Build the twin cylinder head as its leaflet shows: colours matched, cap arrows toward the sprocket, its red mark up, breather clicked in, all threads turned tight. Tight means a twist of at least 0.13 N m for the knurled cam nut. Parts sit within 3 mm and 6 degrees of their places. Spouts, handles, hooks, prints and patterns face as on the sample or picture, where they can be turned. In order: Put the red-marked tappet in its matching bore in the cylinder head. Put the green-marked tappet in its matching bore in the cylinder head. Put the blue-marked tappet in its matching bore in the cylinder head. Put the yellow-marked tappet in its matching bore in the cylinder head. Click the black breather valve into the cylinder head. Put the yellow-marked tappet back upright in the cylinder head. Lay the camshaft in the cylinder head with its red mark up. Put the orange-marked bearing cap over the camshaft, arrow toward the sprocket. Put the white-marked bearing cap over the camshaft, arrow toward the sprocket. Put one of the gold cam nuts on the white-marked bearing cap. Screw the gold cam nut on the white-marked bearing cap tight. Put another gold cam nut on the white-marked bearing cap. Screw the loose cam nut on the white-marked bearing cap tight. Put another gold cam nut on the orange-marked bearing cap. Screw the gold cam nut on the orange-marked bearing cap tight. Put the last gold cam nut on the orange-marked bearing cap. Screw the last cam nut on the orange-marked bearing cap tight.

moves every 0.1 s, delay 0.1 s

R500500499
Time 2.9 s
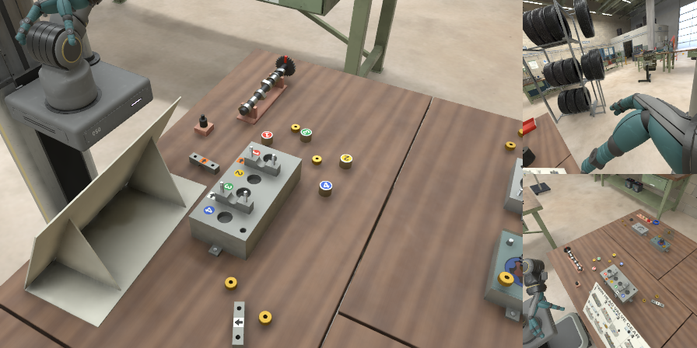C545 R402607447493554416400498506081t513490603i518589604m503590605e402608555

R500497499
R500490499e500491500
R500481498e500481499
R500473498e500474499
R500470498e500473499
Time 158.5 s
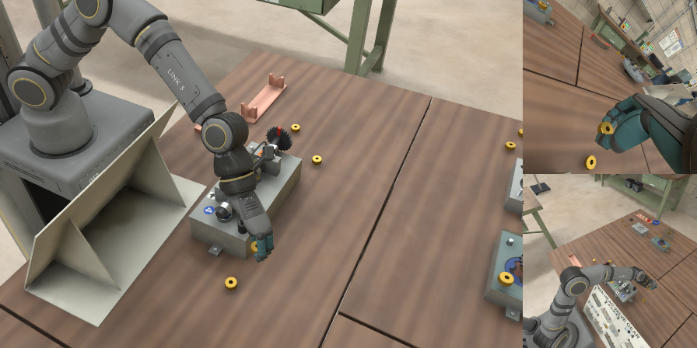C545 R502665377500600500544500410018t513524604i518554605m503555605e434582444

R488478563500492500500
R488485563500493501500
R490496554501494501500
R492505541501495501500
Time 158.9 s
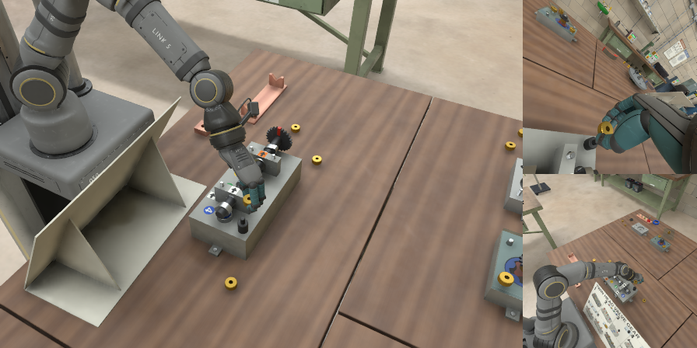C545 R498659399500600500552499415018t513524604i518554605m503555605e423574455

R495508524
hold
hold
hold
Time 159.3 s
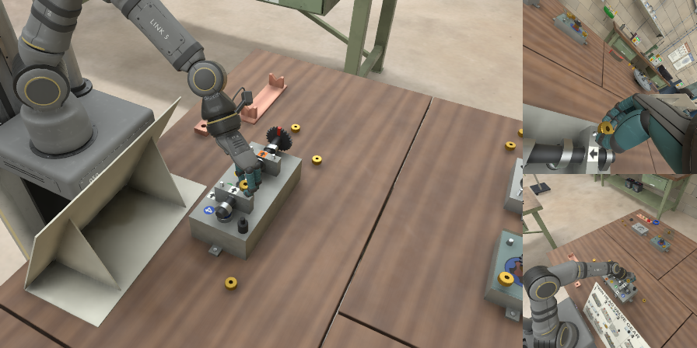C545 R497661405500600500554500416018t513524604i518554605m503555605e421573457

hold
hold
hold
R501500499
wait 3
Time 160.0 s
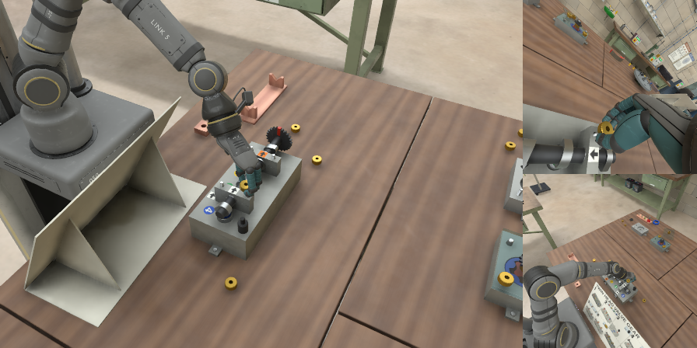C545 R497661405500600500554500416018t513524604i518554605m503555605e421573457

R499501500499500499500t502510498i499493498
R498503501
R498505501
R499506500
R500507499
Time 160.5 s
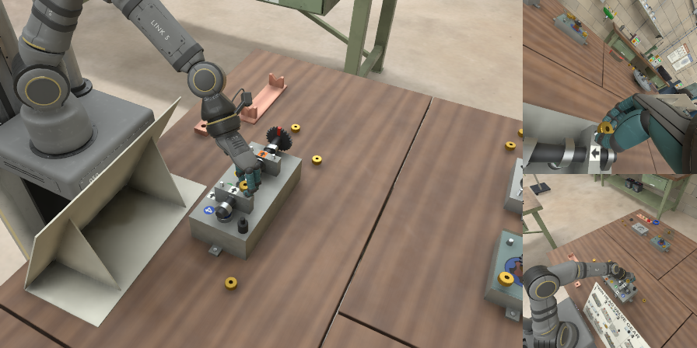C545 R496663405501600499554499416018t514524604i518554605m503555605e422574458

R500507499
R500505499
hold
R500501500
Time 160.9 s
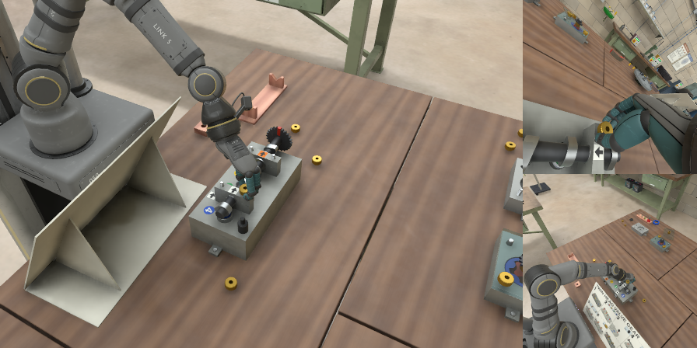C545 R496665405501600499554499416018t514524604i517554605m503555605e423574458

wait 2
Rt500505499i500496499m500498499
Rt500499500i500499500m500499500
Ri500501500m500501500
Rt500498500i500502500m500502500
Rt500498500i500502500m500503500
Rt500497500i500503500m500503500
Rt500493500i500507500m500507500
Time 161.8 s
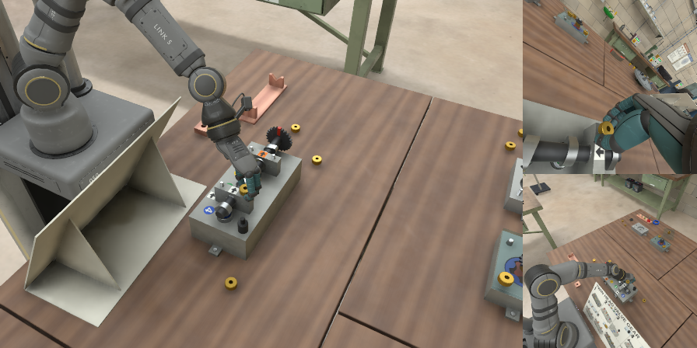C545 R497665405501600499554499416024t514521605i518557605m503558605e423575458

hold
Rt499496500
hold
hold
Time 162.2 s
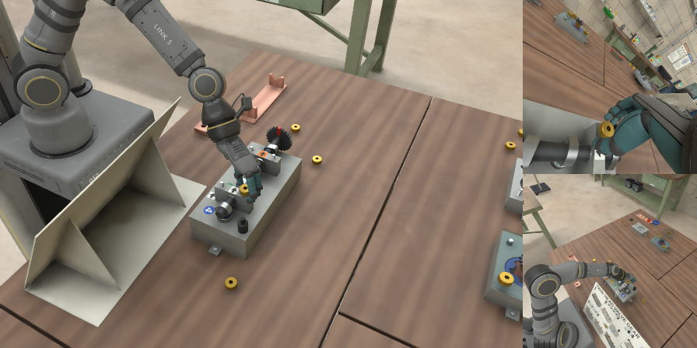C545 R497665405501600499554499416036t513515605i518563605m503564605e423575458

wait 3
R501499494
R504498490
R512498489501500501500
R520499491
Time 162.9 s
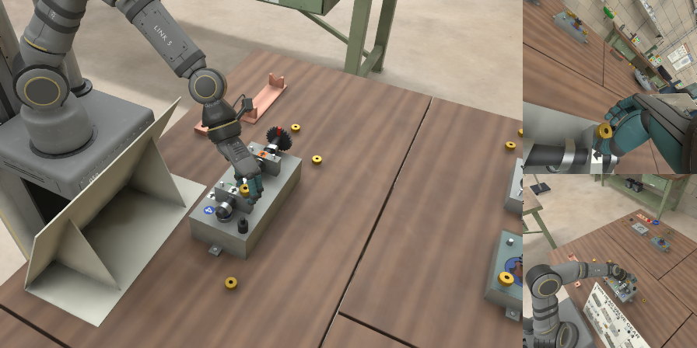C545 R498664403500600500554499416038t513514605i518563605m503564605e424575457

R520500487
R515500479
R500500475t500508499
R486500478t498509499
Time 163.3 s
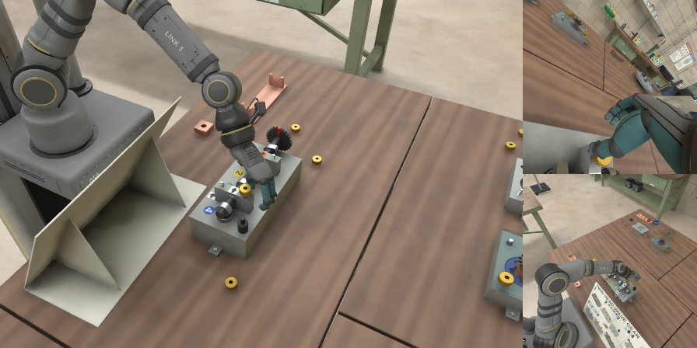C545 R503664399500600500554500416040t518511605i518563605m503564605e429578453

R476500490t494508499
R474500505t492503500
R485501518t493498500
R499501524t496495501
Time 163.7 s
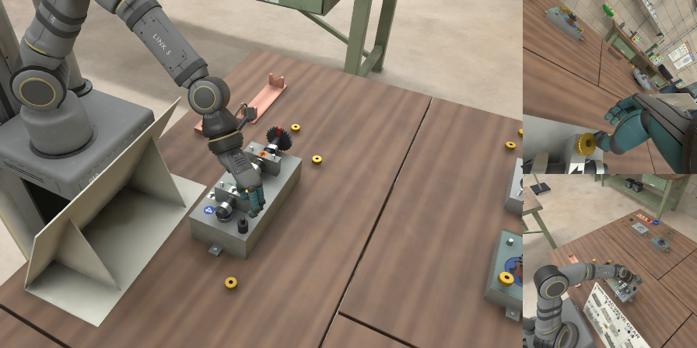C545 R496664398500600500554500416029t511523603i518563605m503564605e424575454

R514501518t499493501
R523500509t503493501
R523500494t508496501
R518500483500500499500t513503501
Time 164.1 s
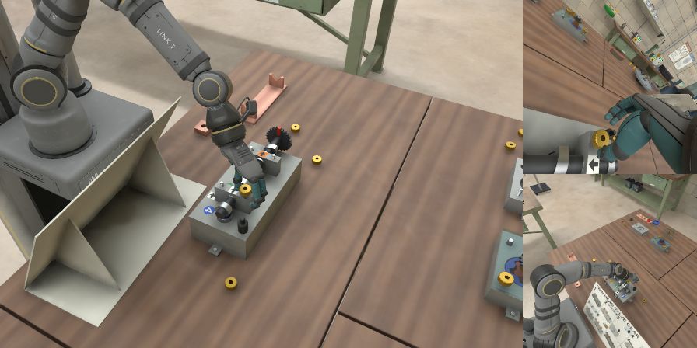C545 R501665402499600500554500416047t502504603i518563605m503564605e427577455

R503501476t514511501
R488501477t507517500
R477501489t499517499
R474501503t493513499
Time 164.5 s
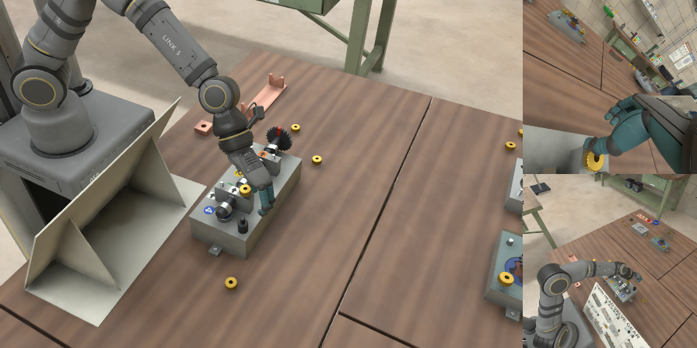C545 R500665396500600500554500416033t525518603i518563605m503564605e427577453

R484501517t490504500
R497501524t492496501
R513501520t493489503
R523501512t498483504
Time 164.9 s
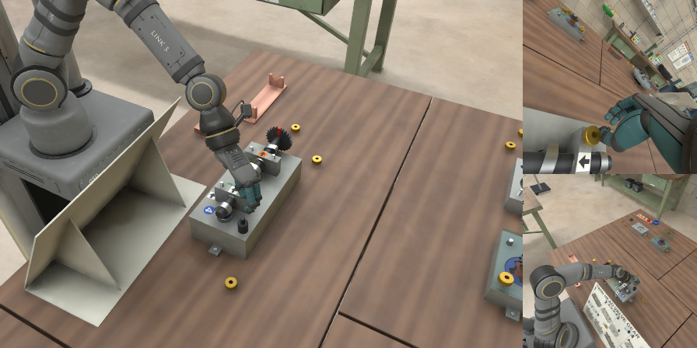C545 R497665400500600500554500416018t507533600i518563605m503564605e425575456

R523501498t504478505
R517502489t510476505
R501503483t512474504
R486503484t510478502
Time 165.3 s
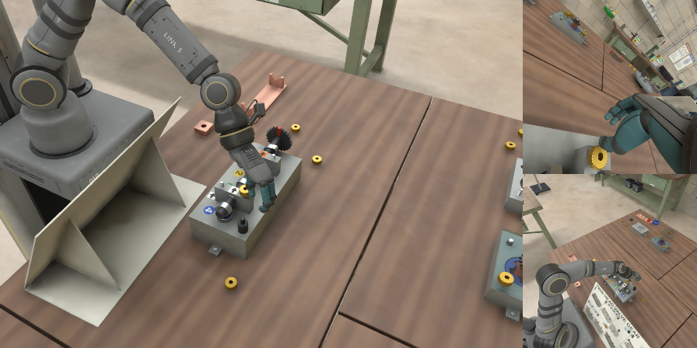C545 R503664397500600500554500416032t511519604i518563605m503564605e429578453

R477502495t507483500
R475503507t500485499
R483503520t496483500
R495503527t494477501
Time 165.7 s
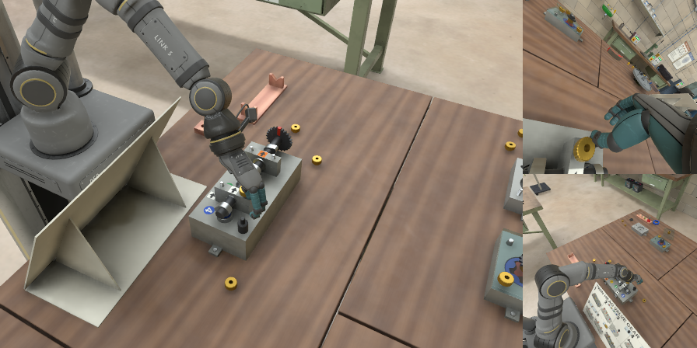C545 R497664396500600500553500415026t517525603i518563605m503564605e425575454

R511504525t496473501
R523503513t500480499
R522501492t499501500
R514500480t499512500
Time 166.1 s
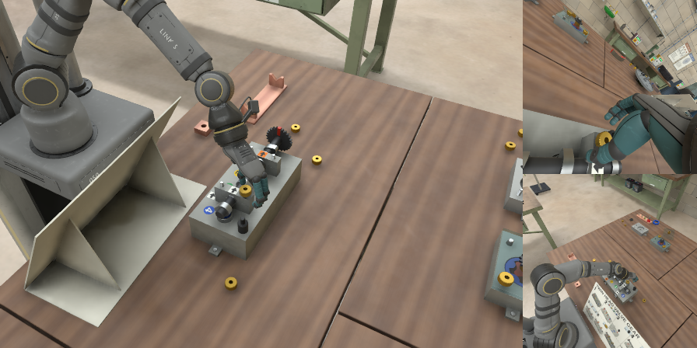C545 R502665402500600500554500416052t513499604i518563605m503564605e428577456

R499500477t500515500
R485500480t499514500
R476500490t494513499
R473500502t489510499
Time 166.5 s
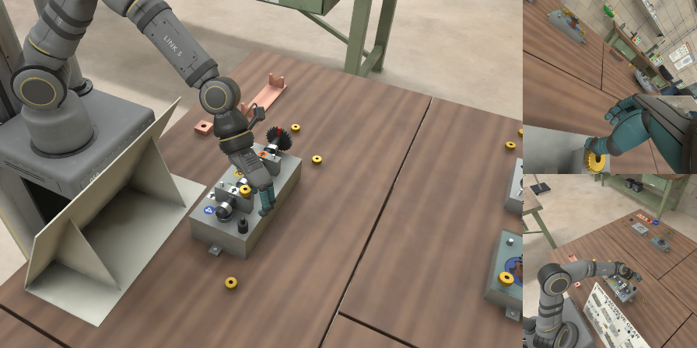C545 R501665396500600500553500416033t523519604i518563605m503564605e428577453

R482501517t487502500
R495501525t492496501
R501501524t496493501
R500501519t501492501
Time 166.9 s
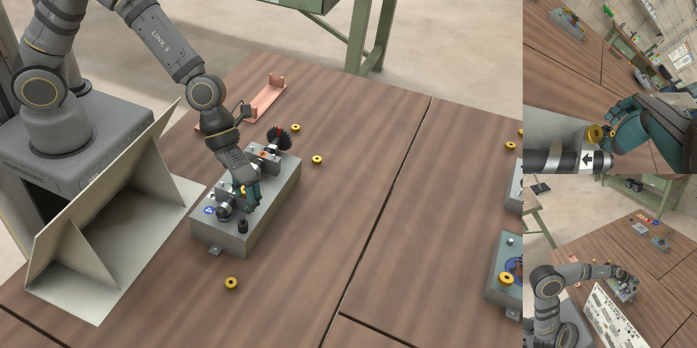C545 R496665402500600500554500416030t504521603i518563605m503564605e424575456

Rt505493501
Rt506496501
Rt504498501
Rt503500500
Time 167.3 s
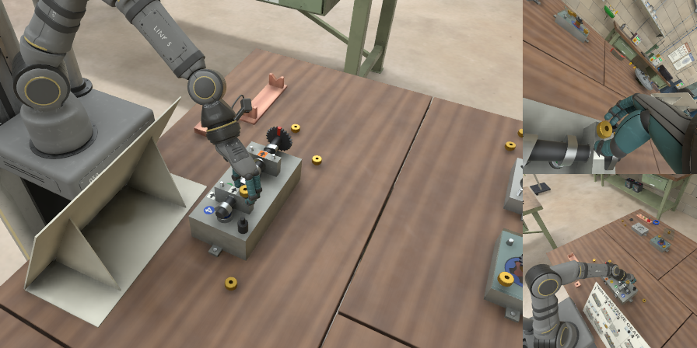C545 R496666405500600500554500416037t511514605i518563605m503564605e423575458

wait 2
R502499496
R505499493
R514499493
R521500493
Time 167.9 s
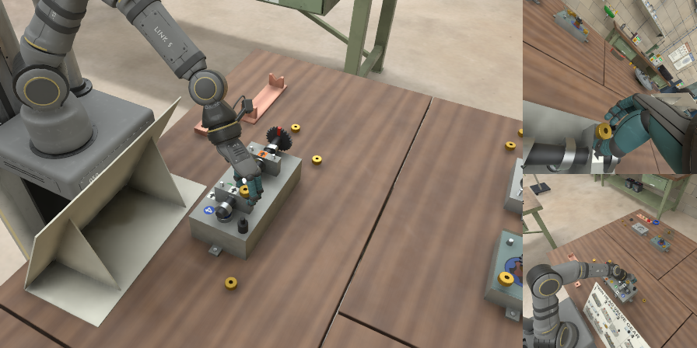C545 R499665403500600500554500416039t512513604i518563605m503564605e425575457

R521500487
R514500479t501504500
R499500475t501506500
R485500478t498507500
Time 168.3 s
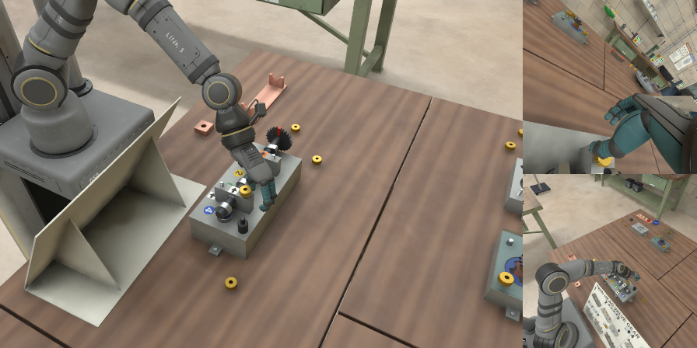C545 R503665398500600500554500416037t519514605i518563605m503564605e429578454

R476500491t495506500
R474501505t492502500
R485501519t493497500
R498501525t496493501
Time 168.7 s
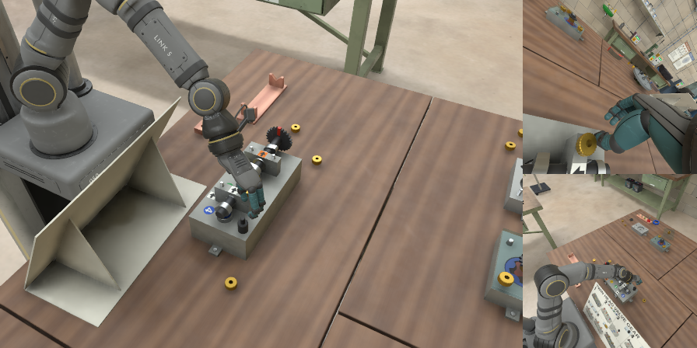C545 R496665398500600500554500416028t511523604i518563605m503564605e425575454

R514501520t499491501
R521501515t503492501
R513500523t507496501
R497500531t509502500
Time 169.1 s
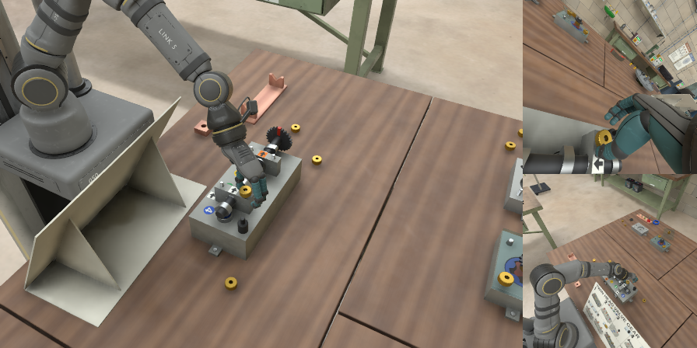C545 R501666406500600500554500416040t510511605i518563605m503564605e427577458

R483500520t506503500
R479500500t502503500
R476500487
R473501485m499495499
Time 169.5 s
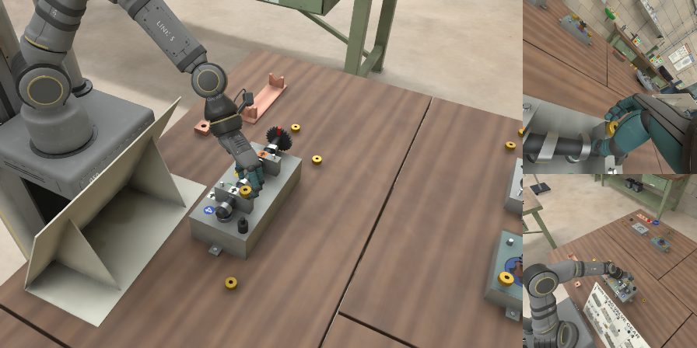C545 R495666408501600500554500416040t513514605i518564606m504568606e422574460

R489500478m500494499
R508500471
R520500479i499494499m500499500
R520501496i500498500m500501500
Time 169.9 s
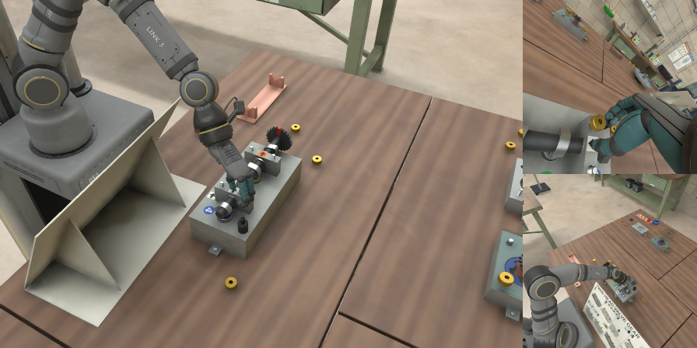C545 R496666400500600500554500416037t512513605i517563605m504563605e424575456

R519500508i501500500
R520500511t503503500i500501500
R510500521t505505500
R495500531
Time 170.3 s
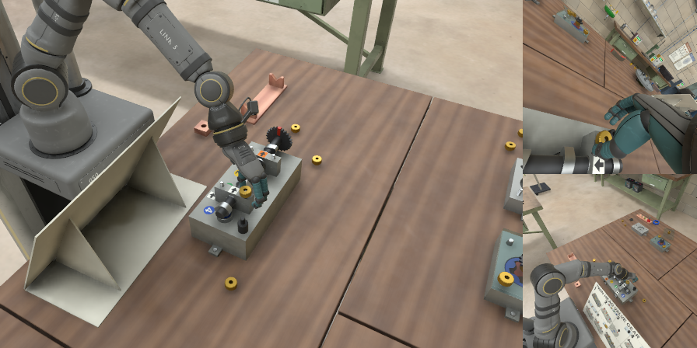C545 R501666404500600500554500416039t512513605i518563605m504564605e427577457

R483499521
R480499501t500501500
R476500487t499499500
R473501485m499494499
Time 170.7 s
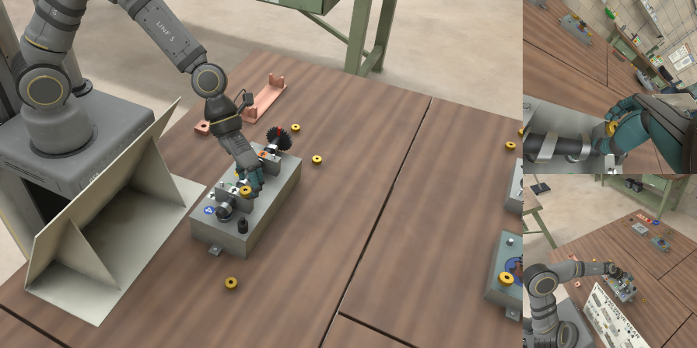C545 R495666408500600500554500416038t513516605i518565605m504568606e422574460

R489500479m499494499
R509500471i499494500
R520499479i499494500m500500501
R520500496i500498500
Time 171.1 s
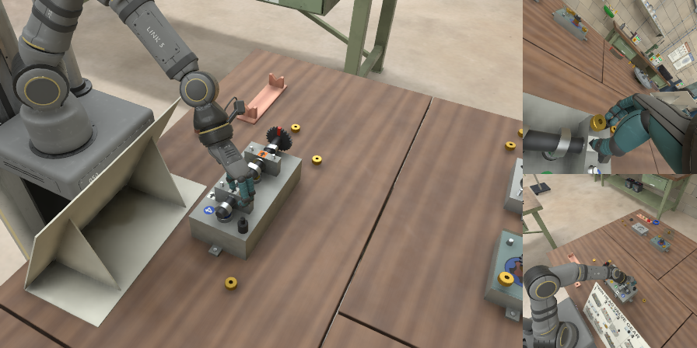C545 R495666401500600500554500416036t513515605i517563605m503563605e424575456

R518500508m500501500
R520500511t503503500i500501500
R510500521t505504500i500501500
R496500531t507507500
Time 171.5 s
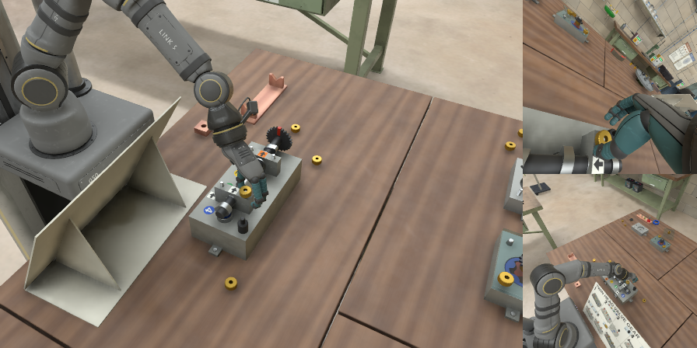C545 R501666404500600500554500416039t511512605i517563605m503564605e427577457

R484500521
R480499501t500501500
R476500488
R472500486t499499500m499495499
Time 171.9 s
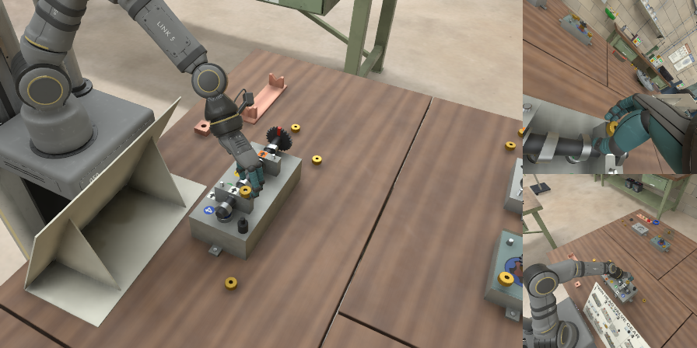C545 R496666408500600500554500416038t513516605i518564605m504568606e422574460

R489500490m499494499
R507500490i498494500
R517500492i499491499m500499500
Ri500494499m500501500
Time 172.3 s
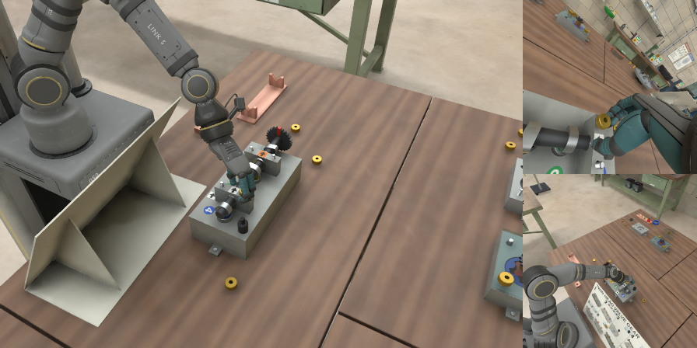C545 R495666405500600500554500416035t513515605i517564605m503563605e423574458

Ri500499500
Ri500501500
Ri500502500
Rt500502500i500499500m500498500
Rt500506499i500496500
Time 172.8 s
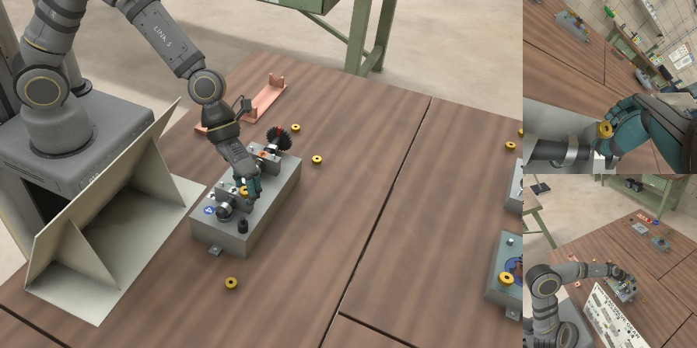C545 R496666405500600500554500416035t513515605i518563605m503563605e424575458

R500499498t500502500i500499500
Rt500504500i500496500m500496500
Rt500503500i500496500m500496500
Rt500504500m500496500
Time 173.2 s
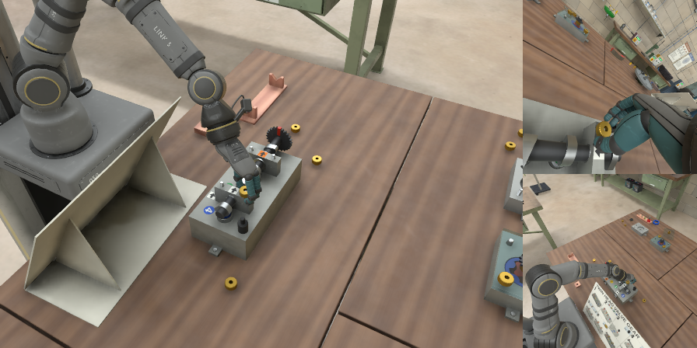C545 R496666404500600500554500416026t513520604i518558605m503559605e424575458

Rt499504500i500496500m500496500
Rt499499500i500496500m500496500
Ri500496500m500496500
R500500499i500501500m500496500
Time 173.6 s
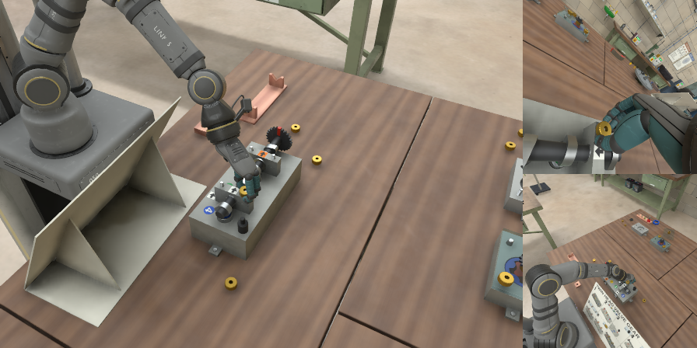C545 R496666404500600500554500416022t513519604i518555605m503553605e424575458

Rm500496500
Rm500496500
Rt500505499i500497499m500499499
Rt501512497i500492498m501498498
R500500500500503500500t501512497i500492498m501497498
R500500499500519500500t501513497i500492498m500496499
R500500499500538500500t501515496i499490497m500495498
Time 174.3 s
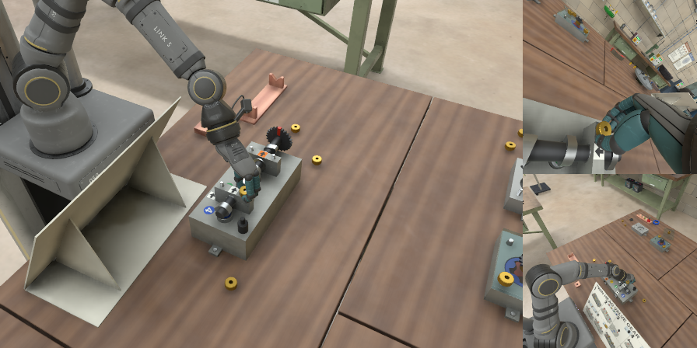C545 R496666405500600500552500415019t513522604i518554605m504552605e424576459

R500499499500552500500t501516496m500494498
R499499499500558500500t503517495i499489497
R498499499500559500500t506519494i499488496m501493497
R499500500500556500500t508522493i499487495m501492497
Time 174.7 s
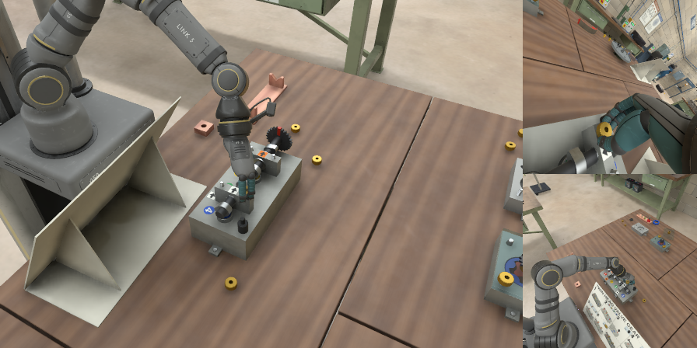C545 R496666404500600500496500400016t508523604i518552605m503552605e435586467

R500500501500540501500t510524492i499486495
Rt512523492m500492497
R500500500500507500500t514522492m500491496
Rt515522492i497485494
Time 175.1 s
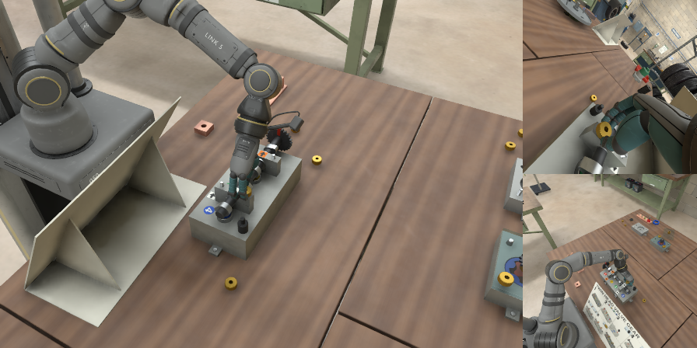C545 R496666405500600500455500411014t505526603i520552605m504551605e441593466

hold
Rt513516495i498488495m500493497
Rt504506499i500496499m500498499
Rt500500499i501500500m500501500
Rt500499500i500501500m500501500
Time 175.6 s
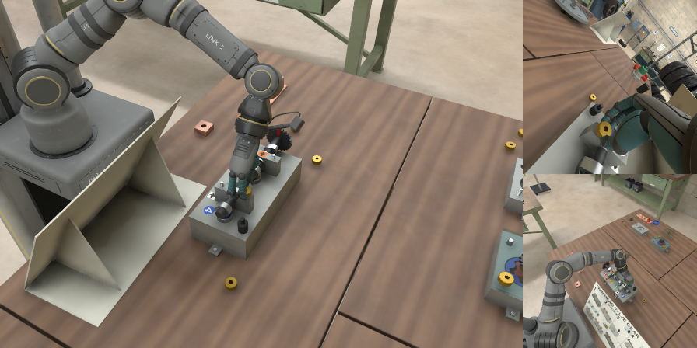C545 R496666405500600500454500411015t505525603i520552605m503552605e441592466

Rt501498500i500502500m500502500
Rt501498500i500502500m500502500
Rt502494500i500506500m500506500
Rt505494501i498508500m500507500
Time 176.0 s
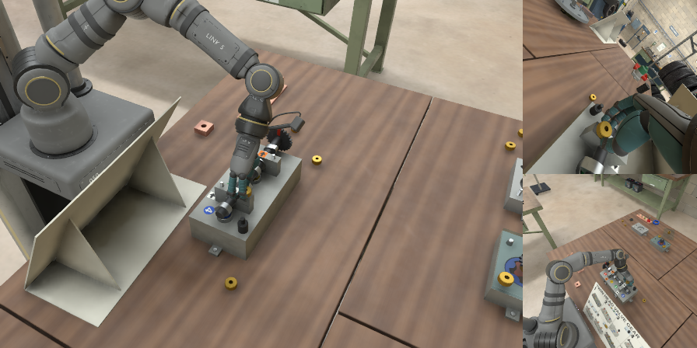C545 R496666405500600500454500411022t505522603i521556605m503556605e441593466

Rt506496501i498505500
R499499499t505498501i498502500
Rt504500501
Ri499500500
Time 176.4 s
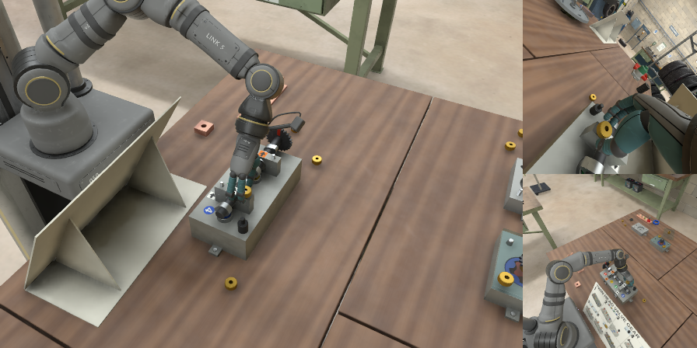C545 R496666405500600500454500411031t512517604i518561605m503561605e441592466

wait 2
Rt500505500i500496500m500495500
hold
Rt500505500i500496500m500495500
Rt500505500i500496500m500495500
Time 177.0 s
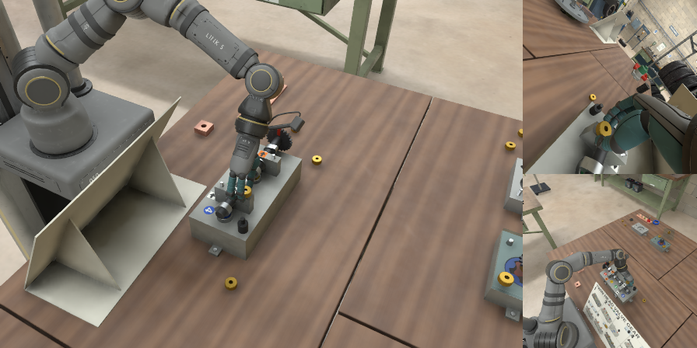C545 R496666405500600500454500411022t512522605i518557605m503556605e441592466

Rt500499500i500496500m500495500
Ri500495500m500495500
Ri500501500m500497500
Rt501512497i499495498m500499499
